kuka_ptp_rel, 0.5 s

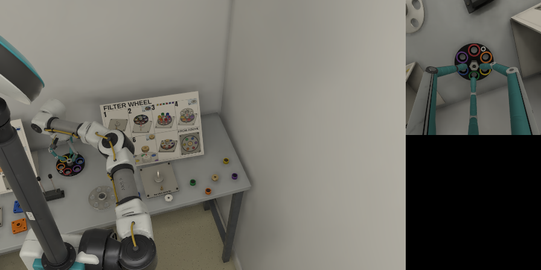R joints 98 -16 -108 57 105 -77 13, 600 233 57, 0 0 -100, 53 85 0, 36, tips 0 -25 200, 21 12 199, -21 12 200. Torso joints 357. Base. Camera -454 -385 1531, 64 3 -76, 8 -100 4

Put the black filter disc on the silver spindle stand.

PTP_REL {A1 -1.43, A2 -0.10, A3 -0.77, A4 0.81, A5 -1.13, A6 1.28, A7 1.07}
GRIP(36.2)
